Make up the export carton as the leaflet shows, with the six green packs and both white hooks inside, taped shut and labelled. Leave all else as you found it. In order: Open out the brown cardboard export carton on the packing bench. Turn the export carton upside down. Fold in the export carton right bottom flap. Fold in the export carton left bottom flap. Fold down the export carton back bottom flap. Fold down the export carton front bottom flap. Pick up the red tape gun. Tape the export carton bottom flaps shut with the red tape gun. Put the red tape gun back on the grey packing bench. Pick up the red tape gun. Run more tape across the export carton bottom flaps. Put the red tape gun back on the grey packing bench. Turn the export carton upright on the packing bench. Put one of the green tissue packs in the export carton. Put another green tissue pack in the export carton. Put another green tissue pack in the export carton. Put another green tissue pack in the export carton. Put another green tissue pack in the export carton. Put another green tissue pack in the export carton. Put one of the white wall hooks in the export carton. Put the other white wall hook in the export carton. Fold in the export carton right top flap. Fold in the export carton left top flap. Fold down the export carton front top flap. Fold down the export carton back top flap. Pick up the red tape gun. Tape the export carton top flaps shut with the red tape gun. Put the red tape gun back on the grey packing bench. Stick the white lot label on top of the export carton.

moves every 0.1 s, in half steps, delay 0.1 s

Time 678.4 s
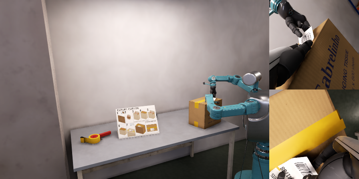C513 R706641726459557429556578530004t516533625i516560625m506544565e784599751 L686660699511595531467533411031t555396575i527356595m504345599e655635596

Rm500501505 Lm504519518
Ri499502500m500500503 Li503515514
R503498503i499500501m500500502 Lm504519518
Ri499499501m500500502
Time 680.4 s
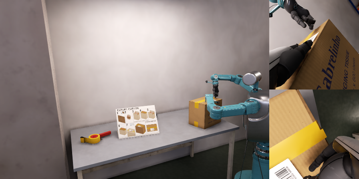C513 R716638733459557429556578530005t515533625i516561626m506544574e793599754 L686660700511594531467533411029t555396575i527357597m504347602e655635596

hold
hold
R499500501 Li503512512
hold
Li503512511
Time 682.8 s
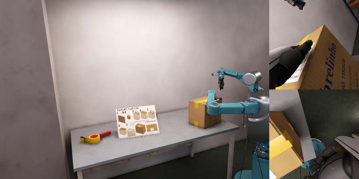C513 R736620746455551427550583527005t515533625i516561626m506544574e812597757 L695656704509597522464524410025t555396575i528362603m507351606e654631607

L511562502i500500501m503511510
L508564500i500500501
L508564500i500502502m502514514
Le503492532
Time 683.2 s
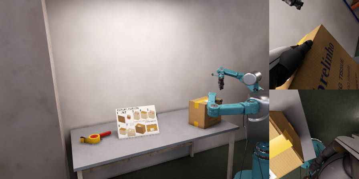C513 R736620746455551427550582527005t515533625i516561626m506544574e812597756 L697660704510596527464529411033t555396575i527353593m506343597e654634606

L506546503m503517518
L504530504
L503514503i501506508m503518519
L497500500i501507508m503519520
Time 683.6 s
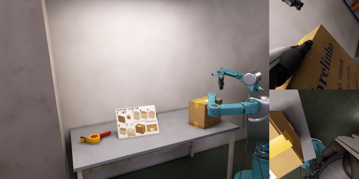C513 R736620746455551427550582527005t515533625i516561626m506544574e812597757 L697660704510596527464529411033t555396575i527353593m505343597e654634605

L490492496i501507507m502520520
L477490487m501520518
L462492476i500504503m500517515
L454498471i499503502m499517514
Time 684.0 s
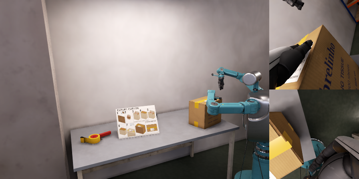C513 R737620747455551426550583526005t515533625i516561626m506544574e812597757 L694655703508598520462522410026t555396575i528360600m508350605e654630607

L452504472i499498498m498515512
R499502501 L455514472i499495496
L459522473m497513510
L468532479i500498498m496511509
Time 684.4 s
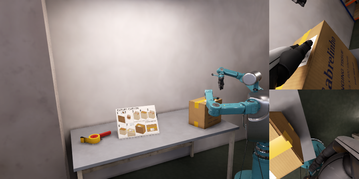C513 R737620746455551426550583527005t515533625i516561626m506544574e812597757 L685655697508598519461520410027t555396575i527358598m509351607e654631601

L477538484490498502500m496511510
L483546489m495513512
L487550491m494515515e500504494
L488552492
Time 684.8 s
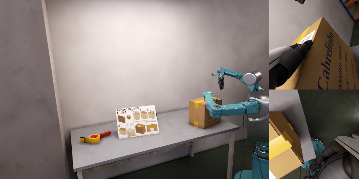C513 R737620746455551427550583527005t515533625i516561626m506544574e812597757 L682658695508597521461522411033t555396575i527354593m510343596e654633596

L490550493i499503504m493520521
Lm492523524
L491536495i499506508m492525526
L490520496i499507510m491527527
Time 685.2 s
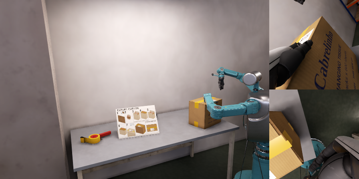C513 R737620746455551427550583527005t515533625i516561626m506544574e812597757 L682661694509597524461525412037t555396575i527350588m510339592e655634594

L490504496i499508511m491528528
L487486493i500508510m490529527
L484472491i499510511m490526523
L481460482i499507508m492525520
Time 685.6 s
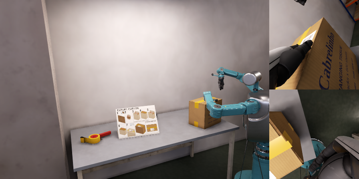C513 R737620747455551426550583527005t515533625i516561626m506544574e812597757 L681656694508598520461522411028t555396575i527358598m504348604e654632595

L475452474i500499499m495521515
L467446462i501496495m497515510
L460444455i501496495m502501501
L456450451m506484489e507476466
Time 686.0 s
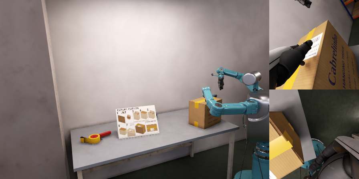C513 R736620747455551426550583527005t515533625i516561626m506544574e811597757 L675645687507599516462517409016t555396575i527358599m497372622e655628593

L457458452i500499499m506480486e507484466
L466468463m504486489e505490480
L478480477m502490491
L488490489m501494493
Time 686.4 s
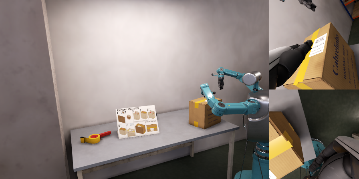C513 R736620746455551426550582527005t515533625i516561626m506544574e812597756 L667637678507599515462516409027t555396575i527357597m504352608e656625587

hold
hold
hold
hold
R507498495t500497500i500502500 L497496492
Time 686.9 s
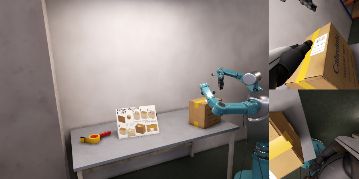C513 R736620747455551426550582527005t515533625i516561626m506544574e812597757 L666636677507599515462516409029t555396575i527357597m504347602e656624586

R517496491t500492500i500508500 L491490481
R531492485t500487500i500513500 L485480467
R542488481t500484500i500516500 L480472454
R550486475t500482500i500517500 L475466442
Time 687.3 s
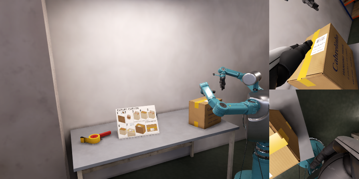C513 R741619744455551427550583527020t515523625i516571626m506544574e815597757 L664633672507599515462516409029t555396575i527357597m504347602e657624583

R554484474t500482500i500517500 L471464437
R556484472t500482500i500517500 L469462436
R557484474t500485500i500514500e549502491 L471464437
R553486475t500485498i500512498 L472466442
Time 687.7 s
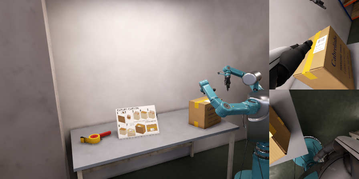C513 R753615739455551427550583527054t515500625i515594626m506544574e826598756 L658625658507599515462517409029t555396575i527357597m504347602e659623576

R546488477i500509498 L477468449
R535490483 L483478462
R524494489 L488486475e504492490
L492494488
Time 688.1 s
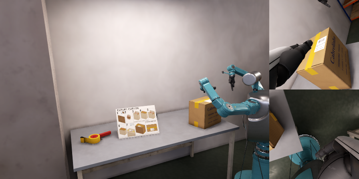C513 R762613734455551427550583526070t515488623i515604624m506544574e834599755 L654619649507599515462517409029t555396575i527357597m504347602e661622573

hold
hold
R500500500
hold
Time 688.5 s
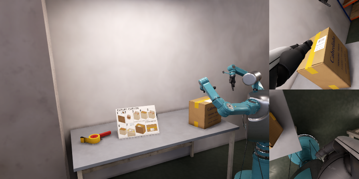C513 R762613734455551426550582526071t515488623i515605624m506544574e835599754 L653619647507599515462516409029t555396575i527357597m504347602e661622572

hold
hold
R501498499
hold
hold
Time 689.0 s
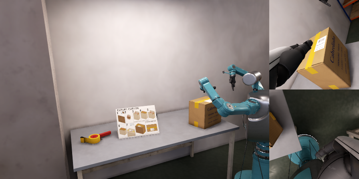C513 R763613734455551426550582527071t515488623i515605624m506544574e835599754 L653619648507599515462516409029t555396575i527357597m504347602e661622572

hold
hold
hold
hold
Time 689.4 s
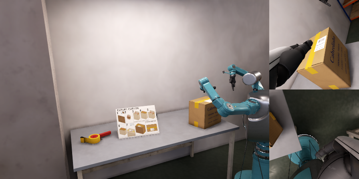C513 R763613734455551426550582527071t515488623i515605624m506544574e835599754 L653619648507599515462516409029t555396575i527357597m504347602e661622572

hold
hold
hold
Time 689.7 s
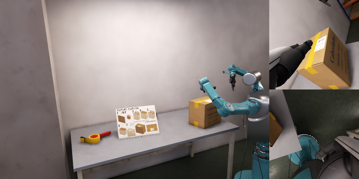C513 R763613734455551426550582527071t515488623i515605624m506544574e835599754 L653619648507599515462516409029t555396575i527357597m504347602e661622572

hold
hold
hold
hold
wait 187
done
